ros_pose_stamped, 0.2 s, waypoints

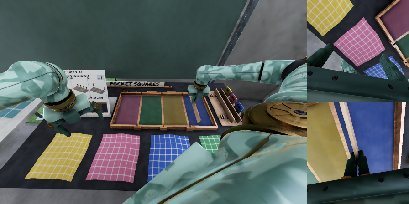R 345 -514 890, 0 -1 -100, -59 -81 1, 5. L 440 52 1032, 0 0 -100, 0 -100 0, 110. Base. Head -35 48. Camera 126 -46 1384, 55 -38 -74, -58 -82 0
right_pose: {position: {x: 0.3448, y: -0.5140, z: 0.8898}, orientation: {x: 0.951, y: -0.308, z: 0.000, w: 0.005}}
right_gripper: {position: 0.0053}
left_pose: {position: {x: 0.4399, y: 0.0520, z: 1.0319}, orientation: {x: -1.000, y: -0.001, z: 0.000, w: 0.000}}
left_gripper: {position: 0.1100}
base: {forward: 0.0000, left: 0.0000, turn_left: 0.000}
head: {pan: -0.613, tilt: 0.839}

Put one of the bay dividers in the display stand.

right_pose: {position: {x: 0.3586, y: -0.4882, z: 0.8813}, orientation: {x: 0.951, y: -0.308, z: 0.000, w: 0.004}}
right_gripper: {position: 0.0000}
left_pose: {position: {x: 0.4400, y: 0.0522, z: 1.0318}, orientation: {x: -1.000, y: -0.001, z: 0.000, w: 0.000}}
